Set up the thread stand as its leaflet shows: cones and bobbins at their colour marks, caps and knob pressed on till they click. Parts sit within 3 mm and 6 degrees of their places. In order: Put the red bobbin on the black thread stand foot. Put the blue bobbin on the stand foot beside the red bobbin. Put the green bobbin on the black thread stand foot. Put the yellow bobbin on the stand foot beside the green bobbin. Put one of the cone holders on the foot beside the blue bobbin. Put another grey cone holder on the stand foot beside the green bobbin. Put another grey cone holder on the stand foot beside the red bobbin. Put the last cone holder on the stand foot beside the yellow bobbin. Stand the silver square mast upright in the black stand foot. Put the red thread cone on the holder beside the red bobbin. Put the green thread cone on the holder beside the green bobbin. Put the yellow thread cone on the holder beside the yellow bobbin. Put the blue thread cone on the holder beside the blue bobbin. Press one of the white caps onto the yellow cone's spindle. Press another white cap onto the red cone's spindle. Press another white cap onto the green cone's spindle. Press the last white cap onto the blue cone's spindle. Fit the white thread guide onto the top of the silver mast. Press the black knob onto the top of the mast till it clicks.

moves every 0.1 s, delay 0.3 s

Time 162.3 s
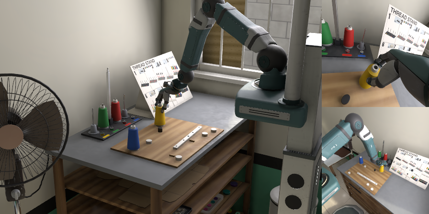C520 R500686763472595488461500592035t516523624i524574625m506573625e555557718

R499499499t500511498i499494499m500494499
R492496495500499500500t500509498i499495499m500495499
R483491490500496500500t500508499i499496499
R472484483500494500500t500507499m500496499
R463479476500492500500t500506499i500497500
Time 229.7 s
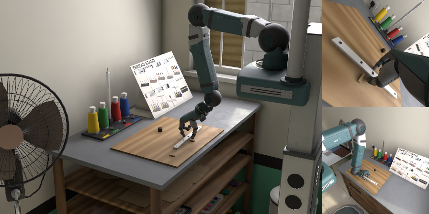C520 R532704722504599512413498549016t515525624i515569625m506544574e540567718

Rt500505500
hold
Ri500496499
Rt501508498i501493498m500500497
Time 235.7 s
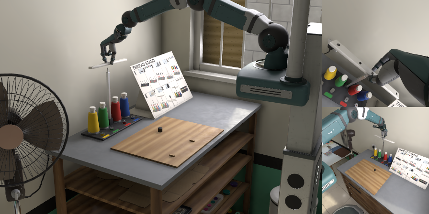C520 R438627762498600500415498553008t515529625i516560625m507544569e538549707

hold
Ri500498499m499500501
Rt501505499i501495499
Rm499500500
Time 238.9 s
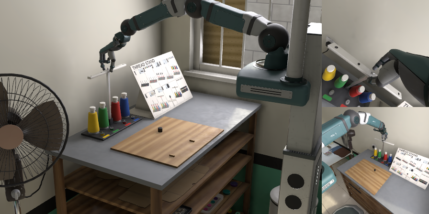C520 R436636763497600499416498554016t515524625i515567626m506544572e536556708

hold
R502491499
R506483498
R520484493
R535493488500500499500
R543507486500500498500
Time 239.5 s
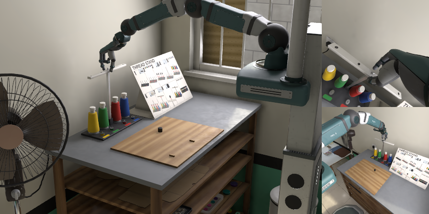C520 R437635763497600499416498554016t515525625i515568626m506544574e537555708

R544521486500500498500
R540531487500500498500
R536536489
R529541491500500498500
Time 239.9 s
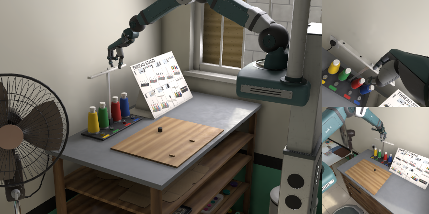C520 R449632759497600500416498555016t515525625i515568626m506544574e543539705

R521543493
R512537496
R505526499
R502513500
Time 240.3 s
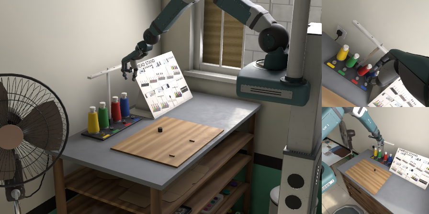C520 R465646754499600500416499555016t515525625i515568626m506544574e546535705

hold
hold
hold
Rt500499500i500502500m500500501
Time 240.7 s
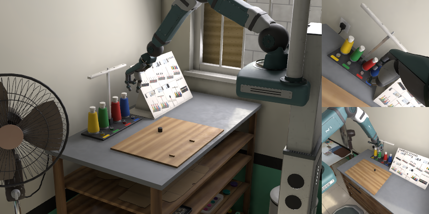C520 R468658753500600500416500555016t515525625i515568626m506544574e544540708

Rt500491501i500511502m499501510
Rt500478502i503524502m498511533
Rt500470499i506530499m498538546
Rt501473497i505523497m499558537
Ri506514497m502544517
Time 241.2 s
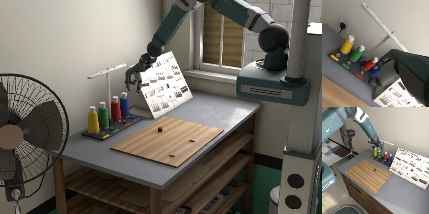C520 R468658753500600500416500555025t515520626i515576627m506544581e544540708

Rt500492498m502527502
hold
hold
R505506498500501500500t500511501i500488501m500488500
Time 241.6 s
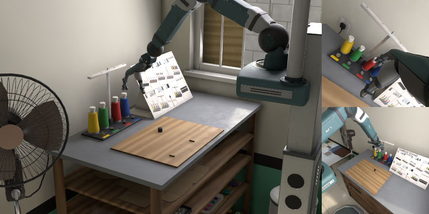C520 R468658753500600500416500555096t516490624i523604625m505598626e544540708

R512514496m500488500
R521523493500501500500t500514501i500488500m500488500
R528530491500501500500t500512500i500490500m501488500
R532535489500502500500t500512500i500489500m501488500
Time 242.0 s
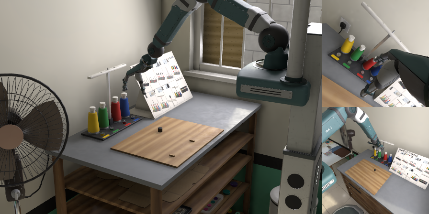C520 R469660752500600500417500555088t515494624i524597626m506598625e544540708

R533536489500502500500t500512500i500489500m500488500
R533536489500502500500t500511500i500489500m500488500
R532536489500502500500t500510500i500488500m500488500
R531536490500502500500t500509500i500494500m500495500
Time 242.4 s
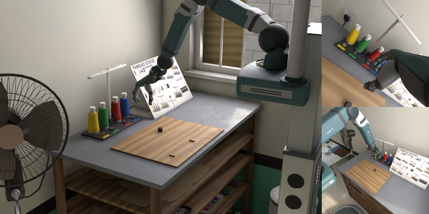C520 R481673748500600500418500557058t515510625i524584626m507583625e543543710

R528535491t500503500i500494500m500495500
R520528494500501499500t500503500
R512520496t500503499i500497499
R506510498500501500500t501512497i499494498m500494498
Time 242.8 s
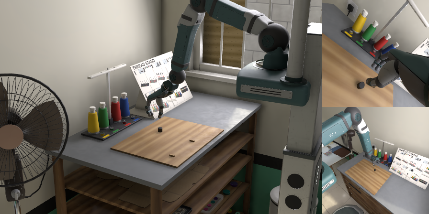C520 R495689743500600500419500559035t515522625i524572626m507572625e542551713

Rt500502500i500501500m499500500
Ri500502501m500502501
Rm500503501
hold
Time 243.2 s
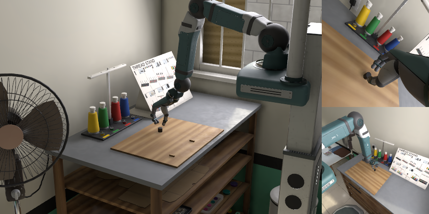C520 R499696742500600500420500560022t516529623i523566624m506566624e541557716

Rt500499500
R500500500
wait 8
R500508500
R500515500
R500518500
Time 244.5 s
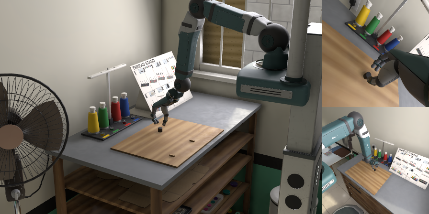C520 R499696742500600500420500560029t515525624i524569626m506569625e541557716

R500516501
R500510500
hold
hold
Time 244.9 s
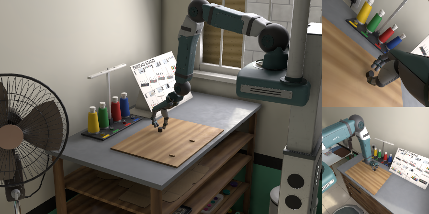C520 R499701742500600500420500560029t515525624i524569626m506569625e540562716

Rt500505500i500494500m500495500
hold
Rt500505500i500494500m500495500
Rt500504500i500495500m500495500
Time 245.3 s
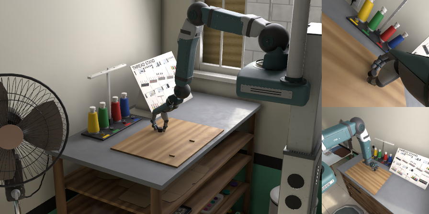C520 R499703742500600500420500560029t515525624i524569626m506569625e539565717

Rt500501500i500499500m500499500
Rt501512496i499494497m500494497
Rt502524491i498488495m499489494
Rt502526489i498487495m499488494
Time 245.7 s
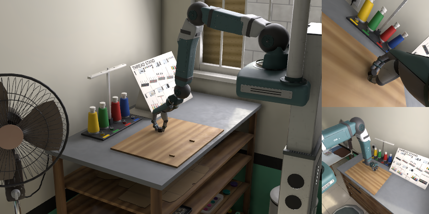C520 R499703742500600500420500560017t515530624i524562626m506563626e539565717

Rt502525490i498487496m499487495
Rt502525489i498486495m500487494
Rt502525490
R500498500t501522492i498488496m500488495
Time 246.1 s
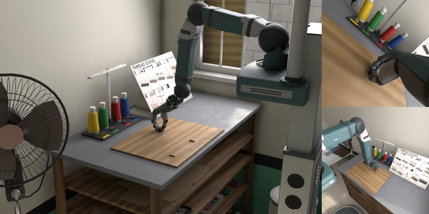C520 R499703742500600500420500560013t516533623i524561625m506562625e539565717

R498490501t501520492i498489496m499489495
R494479502t501518494i498490497m499490496
R485466505500499500500t501516494i498491497m500491496
R477457507500498500500t501515495i498492497m500492497
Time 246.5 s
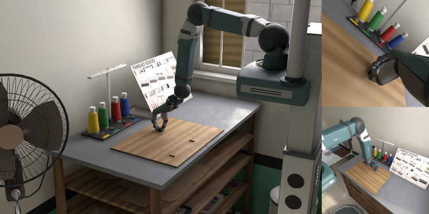C520 R499703742500600500420500560013t516533624i524560625m506562625e539564717

R471454509500498500500t500514495
R468455510500498500500t500515495
R467456511500498500500t501516494
R466456511500498500500t501518494i499490497m500491496
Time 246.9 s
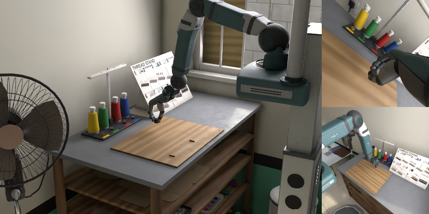C520 R494690744500600500419500559013t516533624i524560625m506562625e541554714

R465456511500498500500t501519493m500490496
R464457511500498500500t502521492i498489496m500489495
R465457512500498500500
R465457512t501520493
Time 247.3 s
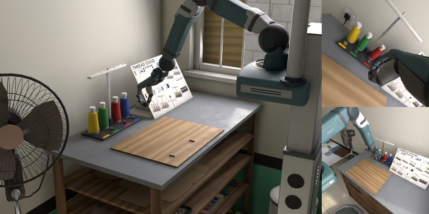C520 R480671749500600500418500557013t515533623i524560625m506562625e543543710

R465457511500498500500
R465457511
R465458511t502519494i498491497m499490496
R464458511500499501500
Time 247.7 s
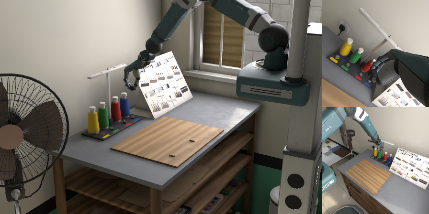C520 R465653754500600500416500554013t515533624i524560625m506562625e544539707

R463460512t502518494m500491496
R464466512500498500500i499491497
R472482509t501517494
R481498506t501516495i499492498m499492497
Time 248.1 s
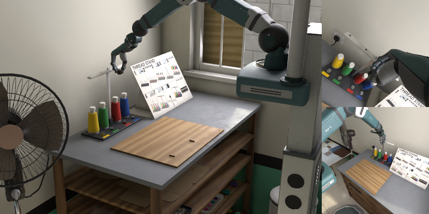C520 R449634758500600500415500553013t515533624i523560625m506562625e542540706

R491503503m499492497
Rt501515495
Rt501514495
Rt501513496i498493497m500493497
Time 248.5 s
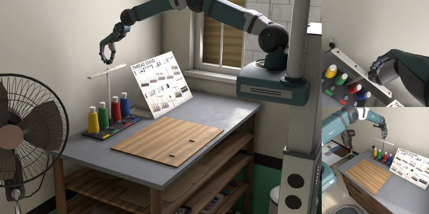C520 R437626762501600500414501551013t515532624i524560625m506562625e538551707

hold
hold
R500505499t502523491i498488496m500489495
R500509499t504534484i497483493m499483492
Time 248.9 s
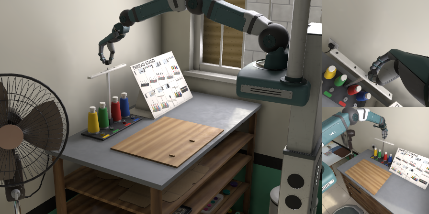C520 R437626763500600500414500551013t515532624i524560625m506562625e537552707

R500511499t504535484i497482493
R500511500t504534483m499482491
R500511500i497481492
R501511500
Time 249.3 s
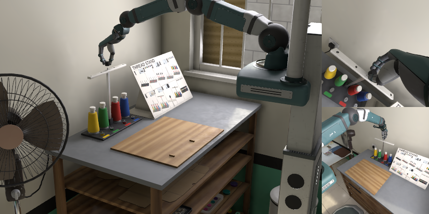C520 R437628762500600500414500551012t515533624i523560625m506562625e537553707

R501511500
R501512500
R500512500
hold
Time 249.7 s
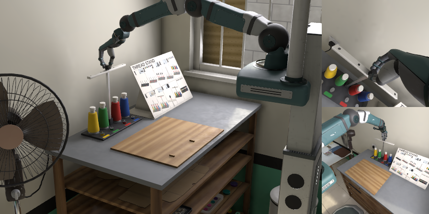C520 R437632762500600500414500551012t516534623i523560625m506562625e536555708

hold
hold
R501508499
R501505499
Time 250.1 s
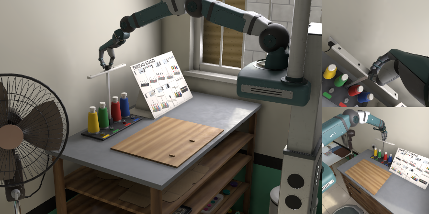C520 R436632762499600501414499551012t515533623i523560625m506561625e536555708

R500502500
R500499500
hold
hold
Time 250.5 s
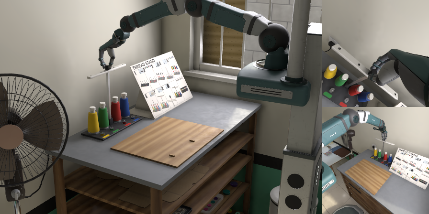C520 R437632762499600500414499551012t515533623i523560625m506561625e536555708

Rt503527489i499486495m499486494
Rt501509497i500495498m500495498
Rt500499500i499501500m500501500
Rt500497500i499503500m501503500
Rt500496500i499505500m500505500
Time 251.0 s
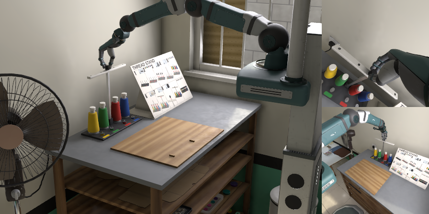C520 R437632762500600500414500551012t516533623i524560625m505561625e536555708

Rt500494500i500507500m500507500
Rm500505500
Ri501503500m500502500
Rt500499501m500499500
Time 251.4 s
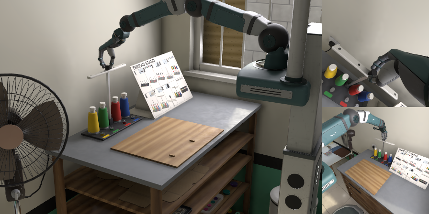C520 R437632762500600500414500551021t515529624i523564625m506566625e536555708

hold
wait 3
R501490499
R504480498t500494500i500506500m500506500
R513471493t500487500i500513500m500514500
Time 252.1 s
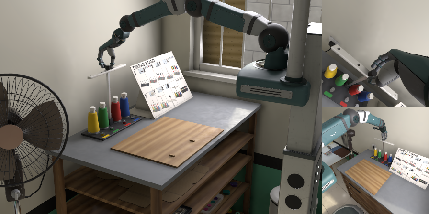C520 R437632762500600500414500551028t515525625i524569625m506568625e536555708

R523468487
R533472481
R540481478
R543488476
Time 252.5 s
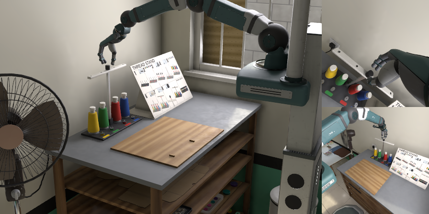C520 R439625761500600500414500551040t515519625i524575625m506575625e539547706

R541492477
R533495481
R522497488
R511499494
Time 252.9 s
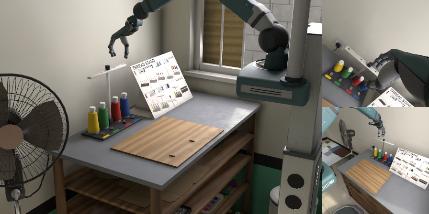C520 R455616752499600500414499551054t515512625i524581625m506582625e550526700

hold
hold
hold
hold
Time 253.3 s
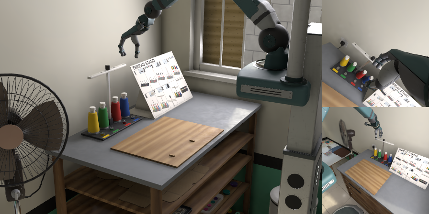C520 R465614746500600500414499551054t515512625i524581625m506582625e557517696

hold
hold
hold
hold
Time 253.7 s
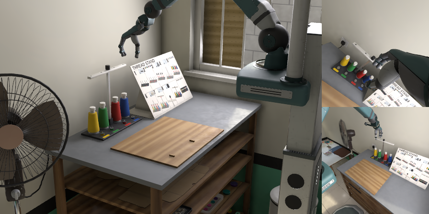C520 R465614746500600500414500551054t515512625i524581625m506582625e557517696

hold
hold
hold
hold
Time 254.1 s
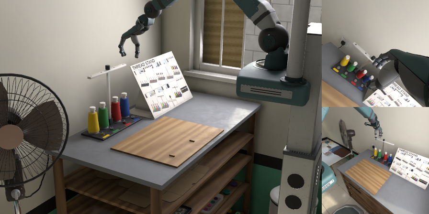C520 R465614746500600500414500551054t515512625i524581625m506582625e557517696

hold
hold
hold
hold
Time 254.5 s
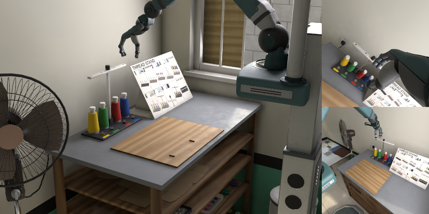C520 R465614746500600500414500551054t515512625i524581625m506582625e557517696

done
